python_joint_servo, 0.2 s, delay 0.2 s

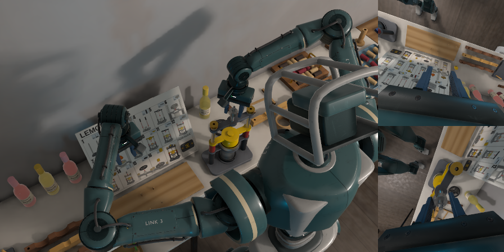R joints 120 20 -113 108 115 -72 132, 384 -38 309, 0 0 -100, 80 60 0, 38. L joints 103 74 -90 110 98 -101 42, 400 361 331, 0 0 -100, -9 100 0, 42. Torso joints 484. Base. Camera -216 492 1321, 50 -29 -81, -52 -86 -1
right.servo_j([2.102, 0.345, -1.964, 1.892, 2.003, -1.254, 2.309])
right.gripper.move(0.038)
left.servo_j([1.794, 1.291, -1.567, 1.920, 1.707, -1.756, 0.732])
left.gripper.move(0.042)
torso.move(0.484)
base.move(0.000, 0.000, 0.000)

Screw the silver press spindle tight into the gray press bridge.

right.servo_j([2.009, 0.381, -1.862, 1.898, 1.922, -1.339, 1.389])
left.servo_j([1.792, 1.293, -1.568, 1.922, 1.705, -1.754, 0.732])
torso.move(0.485)
